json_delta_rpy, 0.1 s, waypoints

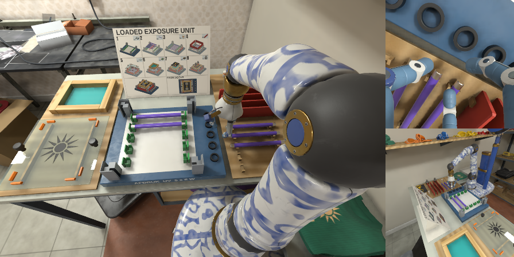R 385 -3 75, 0 4 -100, 100 0 0, 46, tips 0 -31 146, 26 15 146, -27 15 146. Base. Head -5 53. Camera 14 145 580, 60 -5 -80, -9 -100 0

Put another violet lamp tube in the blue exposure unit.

{"arm": {"position": {"x": -11.2, "y": -49.1, "z": -5.1}, "rotation": {"roll": -0.4, "pitch": 0.2, "yaw": 0.0}, "index": {"index_x": -0.9, "index_y": 0.3, "index_z": -1.3}, "middle": {"middle_x": -0.2, "middle_y": 0.0, "middle_z": 0.0}}, "base": {"forward": 0.1, "left": -0.8, "turn_left": 0.0}, "head": {"pan": -0.1, "tilt": 0.0}}
